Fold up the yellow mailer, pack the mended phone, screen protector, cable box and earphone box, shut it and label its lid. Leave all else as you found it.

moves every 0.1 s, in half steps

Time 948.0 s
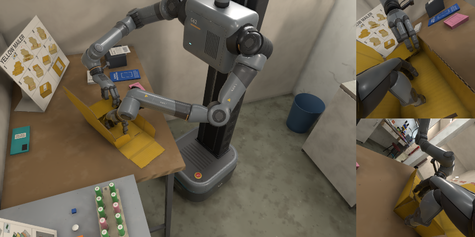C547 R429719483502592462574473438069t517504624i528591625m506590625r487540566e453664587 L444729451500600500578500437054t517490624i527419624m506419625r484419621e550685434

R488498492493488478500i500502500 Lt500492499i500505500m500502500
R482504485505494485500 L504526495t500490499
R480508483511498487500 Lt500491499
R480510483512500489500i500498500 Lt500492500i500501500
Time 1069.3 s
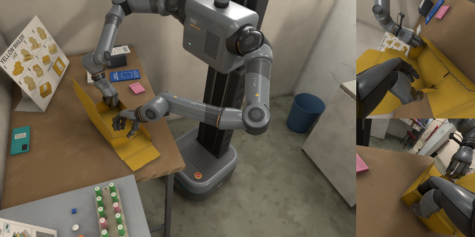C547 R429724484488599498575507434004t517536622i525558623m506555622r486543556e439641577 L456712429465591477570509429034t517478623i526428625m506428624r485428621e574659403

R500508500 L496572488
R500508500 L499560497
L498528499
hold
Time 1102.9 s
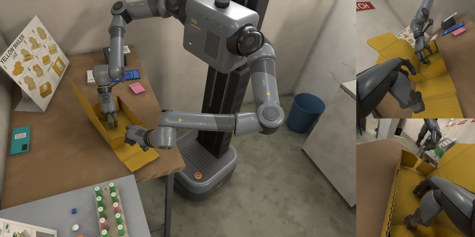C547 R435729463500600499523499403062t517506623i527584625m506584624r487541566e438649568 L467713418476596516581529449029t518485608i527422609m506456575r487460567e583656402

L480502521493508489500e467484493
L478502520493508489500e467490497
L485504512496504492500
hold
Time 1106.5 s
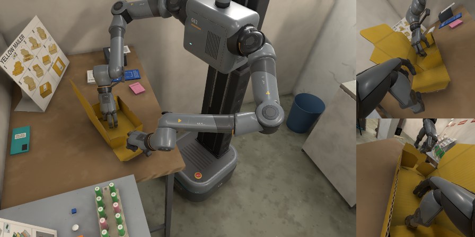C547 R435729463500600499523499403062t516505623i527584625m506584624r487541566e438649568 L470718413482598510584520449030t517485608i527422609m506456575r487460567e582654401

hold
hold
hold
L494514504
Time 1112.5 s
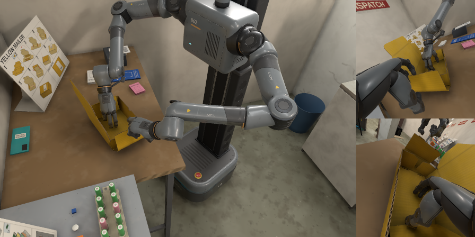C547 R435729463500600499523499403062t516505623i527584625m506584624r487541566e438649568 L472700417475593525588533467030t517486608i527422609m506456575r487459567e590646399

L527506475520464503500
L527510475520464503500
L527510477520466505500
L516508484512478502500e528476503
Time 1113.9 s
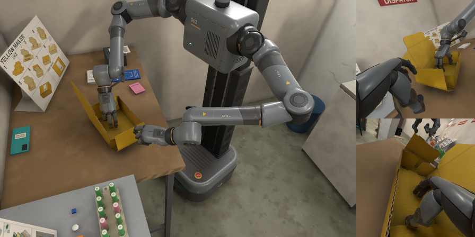C547 R435729463500600499523499403062t516505623i527584625m506584624r487541566e438649568 L479701413464588531592539497045t517493618i528410621m506453596r487459567e602641401

Lt500519504i501485502m500446530
Lm500463511
Lt500505499i500498499m500477500
hold
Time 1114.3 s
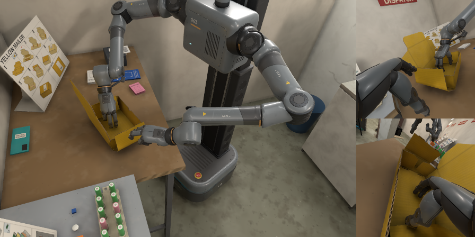C547 R435729463500600499523499403062t516505623i527584625m506584624r487541566e438649568 L479701413464588530592539497095t516511622i529398625m506401626r487459567e602641401

hold
L494510494505488504500t501499500i500499500m500500499
L494516492508478507500t500493502i500505500m500507500e513512506
L494516498509478510500t500489502i499510500m500512500e526556522
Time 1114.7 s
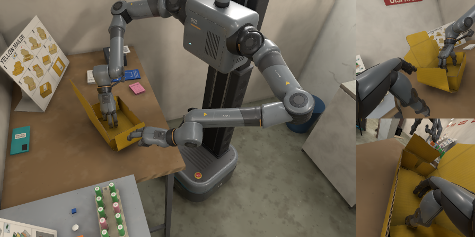C547 R435729463500600499523499403062t516505623i527584625m506584624r487541566e438649568 L478702411459586530591541506096t517511622i528400625m506395625r487459567e604642401

L492518506513476513500t500485501i499510499m500512500e538612549
L491522501512470515500t500488500i499508499m500511500
L495526496514466515500t500497500i500504500m500505500
R500528506 L498528493514462515500t500498500m500505500
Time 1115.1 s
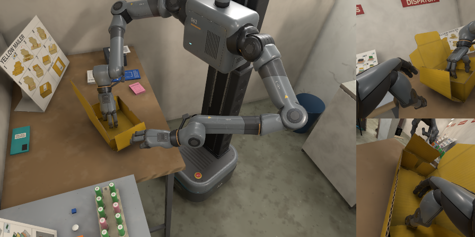C547 R435729463500600499523499403062t516505623i527584625m506584624r487541566e438649568 L477706412445579528583548528069t517496624i527412625m506409625r487459567e611669416

L496530494513460517500t500498500
L497532497515458518500m500502500
L497532501516458516500
L496532505516460516500
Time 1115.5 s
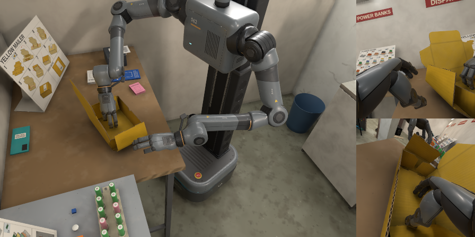C547 R435729463500600499523499403062t516505623i527584625m506584624r487541566e438649568 L477711412429568517564552556066t517495624i527412625m506412625r487459567e609694449

L483536518511468512500
L461542540506482506500
L448530554496496499500
L450506555484508492500
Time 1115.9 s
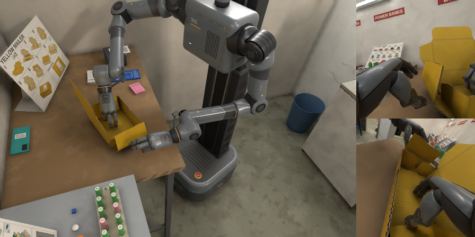C547 R435729463500600499523499403062t516505623i527584625m506584624r487541566e438649568 L472718418423563510552552568066t517494624i527412625m506412625r487459567e598701473

L459488545477514488500
L469484534475516487500
L476486526474516489500
L479490525473514491500
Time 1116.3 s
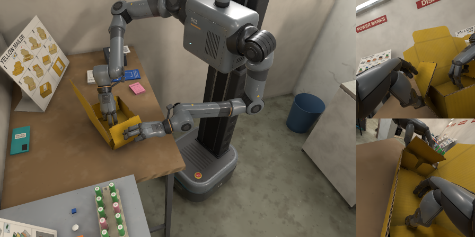C547 R435729463500600499523499403062t516505623i527584625m506584624r487541566e438649568 L465715427430571504563559549066t516494624i527412625m506412625r487459567e595702471

L479492525473514491500
R499528508 L478494526473516491500
L480496521478518490500t502507500i501494500m500494500
L482498511486520487500t502515500i501489500m500488500
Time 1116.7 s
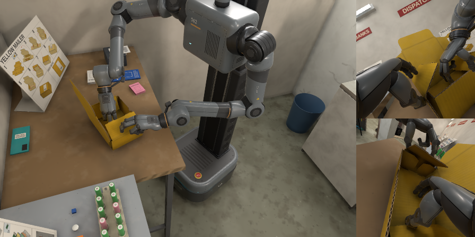C547 R435729463500600499523499403062t516505623i527584625m506584624r487541566e438649568 L461713433435576498572563529068t516495624i527411625m506411625r487459567e594702464

L484500503491520482500t502516499i501491500m500488500
L487502502493520483500t502513498i501493500
L487502502493520483500t501501500i500499500m500501500
L487504502493520483500t500489502i500504500m500505500r500500499
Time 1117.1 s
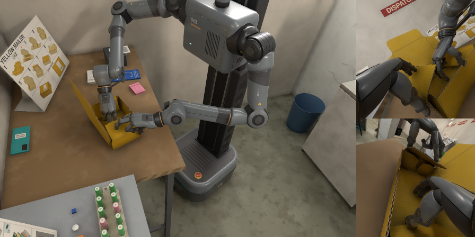C547 R435729463500600499523499403062t516505623i527584625m506584624r487541566e438649568 L459713434443582501582556515096t518512622i529399625m506399625r487459567e593697445

L487504502494520485500t499478504i499510501m500510500r500500497
L489506502494520485500t500470502i499514501m500513499
L492506506491522484500t501468500i499515501m500514499r500500497
L496508511487530483500r500500497
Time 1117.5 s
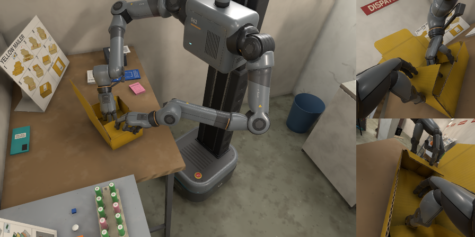C547 R435729463500600499523499403062t516505623i527584625m506584624r487541566e438649568 L458714435455589504589545497053t516484626i527414626m506414624r487459564e589690430

L499510516484534486500t502481495i499511499m500509499r500500497
L498508518482536492500t503476492i499519497m500515498r500500497
L500508519481536494500t503482493i499515497m500512498r500500499
L500508519483534494500t503496498i500503499m500504500r500500502
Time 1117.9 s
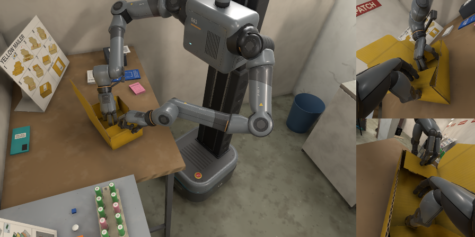C547 R435729463500600499523499403062t516505623i527584625m506584624r487541566e438649568 L459715438462593501587536467029t514473623i526429624m506426623r487459560e586677415

L502512520485530493500t503507500i500496500m500498501r500500505
L504514520486528491500t503510501i501494501m500495502r500500506
L502514513487520494500t504510501i500495500
L499512504495510496500t503507501m500498501
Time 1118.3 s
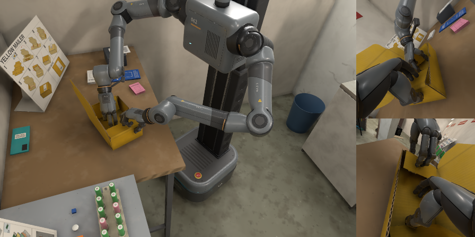C547 R435729463500600499523499403062t516505623i527584625m506584624r487541566e438649568 L460716441465594497580528447044t516483623i526422625m506422624r487460566e581669408

L497510501t502503501
R498528506 Lt500499500
hold
L503510499498506499500
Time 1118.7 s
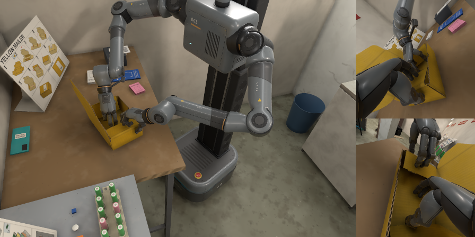C547 R435729463500600499523499403062t516505623i527584625m506584624r487541566e438649568 L460716441466594497579528446048t518485624i526421624m506421625r487459567e581668408

L510514495496516501500t500495499i500502500m500503499r500500499
L510518497489522496500t500493499i500504500m500504499r500500497
L502520501479520487500m500505499
L496520501476516483500t500497500r500500497
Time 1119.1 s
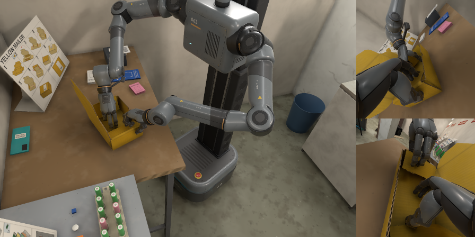C547 R435729463500600499523499403062t516505623i527584625m506584624r487541566e438649568 L462718441468594493572520434040t517479623i526422624m506423624r487459564e579663405

L494516500482514485500t500497500i500504500m500503500r500500497
L495512496488514492500t500497500i500504500m500503500
L498510493491512497500t500497500
L499512491492512497500t500497500i500504500m500503500
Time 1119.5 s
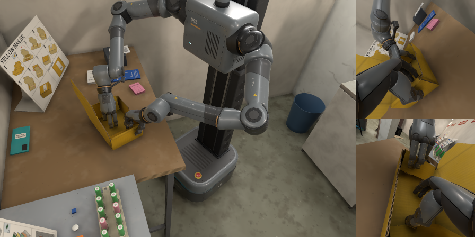C547 R435729463500600499523499403062t516505623i527584625m506584624r487541566e438649568 L462720441472595486566509426035t517477623i526424624m506426624r487459562e574660404

L499510491495512496500t500497500
L498506493497510497500t500497500i500505500m500503500
Lt500497500m500503500
Li500506499
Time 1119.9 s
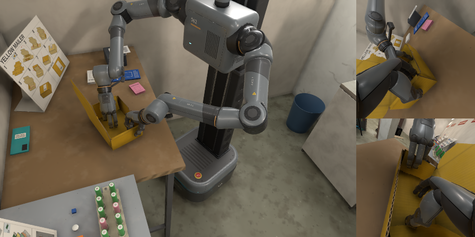C547 R435729463500600499523499403062t516505623i527584625m506584624r487541566e438649568 L463721440473595485561505421029t517473623i526426625m506429624r487459562e572658403

Lt500497499m500503499
Li499506499m500503499
hold
Lt500499500
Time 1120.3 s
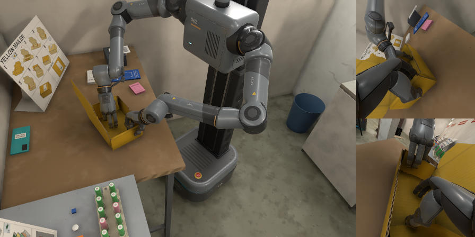C547 R435729463500600499523499403062t516505623i527584625m506584624r487541566e438649568 L463721440473595485561505421025t517471622i526428625m506431624r487459562e572658403

hold
Lm500502500
L494504494500498494500i500503500m500501500
L487508481498496480500i500501500
